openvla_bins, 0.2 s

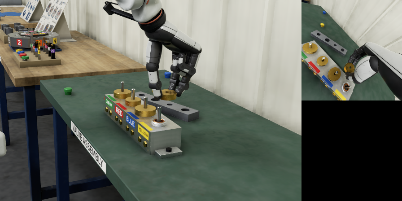R 44 -28 1053, -2 95 31, 74 -20 65, 39, tips 22 34 177, 34 94 178, 9 95 178, -14 60 80, -31 60 72. Base. Camera 1275, 3 -95 -31

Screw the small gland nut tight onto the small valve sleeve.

119 132 100 128 128 128 46 128 128 128 128 128 128 128 128 128 128 128 128 128 128 128 128 128 128
